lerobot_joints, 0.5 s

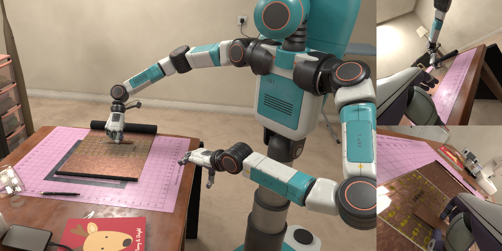R joints 7 75 -29 64 130 -56 -93, 380 -562 756, 0 0 -100, 66 75 0, 4, tips 17 30 104, 18 66 105, 7 32 73, -8 29 67, -17 31 59. L joints 53 38 -83 121 61 -33 -9, 330 -88 854, 2 -34 -94, -7 94 -34, 93, tips 15 9 122, 21 -103 119, 4 -105 123, -13 -106 119, -28 -102 98. Torso joints 402. Camera 926 581 1478, -56 -69 -45, -79 62 4
{"right_j1.pos": 7.4, "right_j2.pos": 75.1, "right_j3.pos": -28.7, "right_j4.pos": 63.9, "right_j5.pos": 129.7, "right_j6.pos": -55.7, "right_j7.pos": -92.9, "right_grip.pos": 4, "right_thumb_x.pos": 17.3, "right_thumb_y.pos": 30.1, "right_thumb_z.pos": 104.5, "right_index_x.pos": 17.8, "right_index_y.pos": 65.5, "right_index_z.pos": 104.7, "right_middle_x.pos": 6.9, "right_middle_y.pos": 32.2, "right_middle_z.pos": 73.2, "right_ring_x.pos": -7.8, "right_ring_y.pos": 29.1, "right_ring_z.pos": 66.6, "right_little_x.pos": -16.8, "right_little_y.pos": 31.0, "right_little_z.pos": 58.6, "left_j1.pos": 53.5, "left_j2.pos": 38.5, "left_j3.pos": -83.4, "left_j4.pos": 121.5, "left_j5.pos": 61.2, "left_j6.pos": -33.5, "left_j7.pos": -8.8, "left_grip.pos": 100, "left_thumb_x.pos": 15.2, "left_thumb_y.pos": 9.5, "left_thumb_z.pos": 122.0, "left_index_x.pos": 21.3, "left_index_y.pos": -103.4, "left_index_z.pos": 119.1, "left_middle_x.pos": 4.0, "left_middle_y.pos": -104.9, "left_middle_z.pos": 122.9, "left_ring_x.pos": -12.6, "left_ring_y.pos": -105.6, "left_ring_z.pos": 119.4, "left_little_x.pos": -28.4, "left_little_y.pos": -101.5, "left_little_z.pos": 98.4, "t1.pos": 402.3}

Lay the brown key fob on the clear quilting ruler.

{"right_j1.pos": 7.0, "right_j2.pos": 75.1, "right_j3.pos": -28.6, "right_j4.pos": 64.1, "right_j5.pos": 130.0, "right_j6.pos": -55.1, "right_j7.pos": -92.8, "right_grip.pos": 18, "right_thumb_x.pos": 16.8, "right_thumb_y.pos": 21.6, "right_thumb_z.pos": 105.6, "right_index_x.pos": 16.8, "right_index_y.pos": 73.0, "right_index_z.pos": 105.5, "right_middle_x.pos": 6.9, "right_middle_y.pos": 33.7, "right_middle_z.pos": 80.2, "right_ring_x.pos": -8.1, "right_ring_y.pos": 30.0, "right_ring_z.pos": 71.0, "right_little_x.pos": -16.9, "right_little_y.pos": 30.5, "right_little_z.pos": 63.1, "left_j1.pos": 53.5, "left_j2.pos": 38.5, "left_j3.pos": -83.4, "left_j4.pos": 121.5, "left_j5.pos": 61.3, "left_j6.pos": -33.5, "left_j7.pos": -8.8, "left_grip.pos": 100, "left_thumb_x.pos": 15.0, "left_thumb_y.pos": 9.4, "left_thumb_z.pos": 121.9, "left_index_x.pos": 21.3, "left_index_y.pos": -103.4, "left_index_z.pos": 119.1, "left_middle_x.pos": 4.0, "left_middle_y.pos": -104.9, "left_middle_z.pos": 122.9, "left_ring_x.pos": -12.6, "left_ring_y.pos": -105.6, "left_ring_z.pos": 119.4, "left_little_x.pos": -28.4, "left_little_y.pos": -101.5, "left_little_z.pos": 98.4, "t1.pos": 402.2}
